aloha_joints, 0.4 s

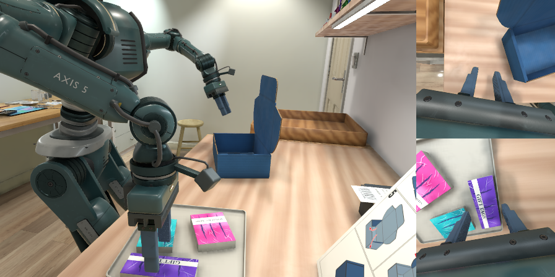R joints 60 103 -91 114 82 -59 21, 267 -498 49, 1 -1 -100, -13 -99 1, 62. L joints 107 66 -123 128 64 -51 43, 431 224 138, 42 -20 -89, -47 -88 -2, 30. Torso joints 411. Base. Camera 333 -884 345, 3 96 -28, 100 -2 2
[1.871, 1.145, -2.153, 2.235, 1.121, -0.888, 0.751, 0.28, 1.050, 1.790, -1.587, 1.988, 1.436, -1.035, 0.367, 0.57, 0.411, 0.000, 0.000, 0.000]

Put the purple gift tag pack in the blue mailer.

[1.870, 1.143, -2.153, 2.234, 1.121, -0.888, 0.752, 0.27, 1.014, 1.735, -1.628, 1.926, 1.417, -0.962, 0.378, 0.54, 0.411, 0.000, 0.000, 0.000]
